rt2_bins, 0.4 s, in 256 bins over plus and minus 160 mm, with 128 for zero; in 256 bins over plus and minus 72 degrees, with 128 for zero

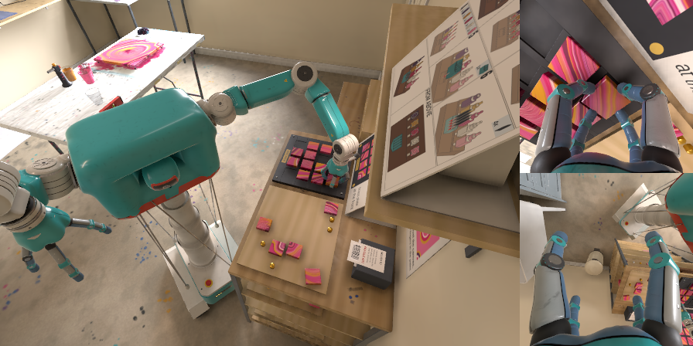R 343 -242 1268, 0 1 -100, 0 100 1, 126, tips 0 -73 123, 72 0 123, 0 72 123, -72 0 123. L 350 595 893, -7 2 -100, 81 58 -5, 45, tips 0 29 123, 29 0 123, 0 -29 123, -29 0 123. Base. Camera 775 -26 1781, -55 33 -76, 56 83 -4

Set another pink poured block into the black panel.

0 128 128 128 128 128 128 0 128 128 128 128 128 128 128 128 128 128 128 128 129 128 124 128 128 129 193 128 128 128 128 128 128 128 128 128 128 128 128 128 128 128
